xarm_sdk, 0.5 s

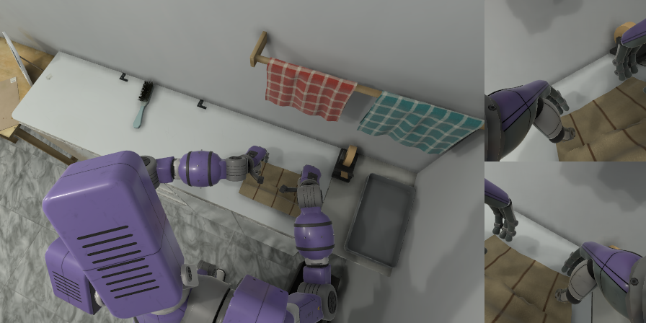R 515 -174 850, 0 14 -99, 100 -1 0, 36, tips 15 21 124, 21 72 125, 4 72 125, -13 73 121. L 517 -13 851, 0 -14 -99, -100 1 0, 37, tips 15 -21 124, 21 -72 126, 4 -73 125, -13 -73 122. Base. Camera 144 -190 1965, 30 21 -93, 39 -92 -8
right.set_servo_cartesian([514.6, -174.4, 850.1, -179.9, -8.1, 89.6])
right.set_gripper_position(319)
right.move_thumb(14.8, 21.1, 124.2)
right.move_index(21.1, 72.3, 125.4)
right.move_middle(3.9, 72.2, 124.9)
right.move_ring(-12.7, 73.2, 121.4)
left.set_servo_cartesian([516.8, -13.3, 851.2, 179.9, -7.9, -90.8])
left.set_gripper_position(327)
left.move_thumb(14.9, -20.8, 124.1)
left.move_index(21.2, -72.1, 125.6)
left.move_middle(4.1, -73.2, 125.1)
left.move_ring(-12.5, -72.9, 121.5)
base.move(0.0, 0.0, 0.0)

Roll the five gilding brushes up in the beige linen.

right.set_servo_cartesian([520.6, -174.5, 821.1, -180.0, -8.1, 89.6])
right.set_gripper_position(318)
right.move_thumb(14.8, 21.4, 124.3)
right.move_index(21.1, 72.0, 125.4)
right.move_middle(3.8, 72.2, 124.8)
right.move_ring(-12.8, 72.9, 121.4)
left.set_servo_cartesian([521.2, -13.1, 821.0, 180.4, -7.8, -90.4])
left.set_gripper_position(319)
left.move_thumb(14.9, -21.4, 124.1)
left.move_index(21.2, -71.9, 125.6)
left.move_middle(4.1, -72.6, 125.1)
left.move_ring(-12.5, -72.7, 121.6)
